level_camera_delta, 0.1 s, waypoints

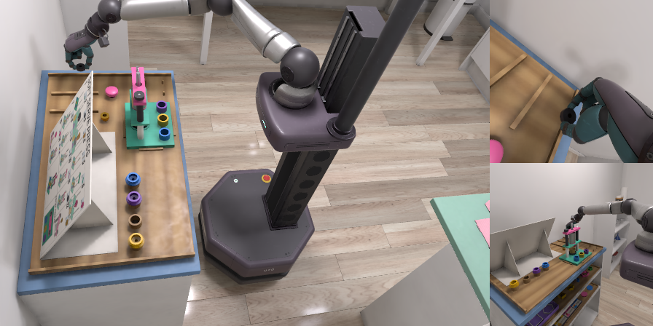R -378 1035 1104, 0 100 1, -97 0 -23, 11, tips 15 28 124, 16 66 125, 6 44 67, -9 40 60, -21 40 54. Base. Camera 1116, 14 79 59, 98 -17 0

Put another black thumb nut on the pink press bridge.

R521443488500489500489t501517495i502484495m500500498r500501497l500500499 B500500500
